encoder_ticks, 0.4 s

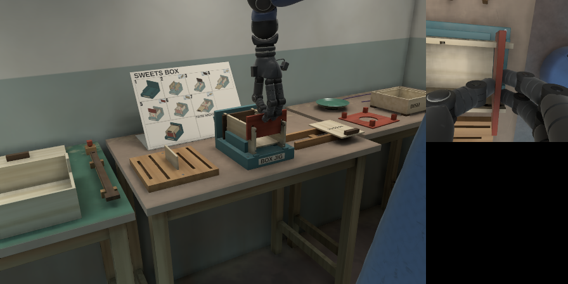R joints 126 28 -129 90 -73 34 -36, 834 -239 159, -7 0 -100, -100 -1 7, 2, tips 0 -12 176, 15 12 177, -15 12 177. Torso joints 544. Base. Camera -26 364 467, 84 -40 -35, -44 -89 -4
3484,2368,578,3067,1218,2437,1639,2,0,-12,176,15,12,177,-15,12,177,544,0,0,2048

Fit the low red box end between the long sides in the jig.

3480,2368,570,3072,1233,2432,1647,0,0,12,163,15,-7,169,-15,-8,168,545,0,0,2048
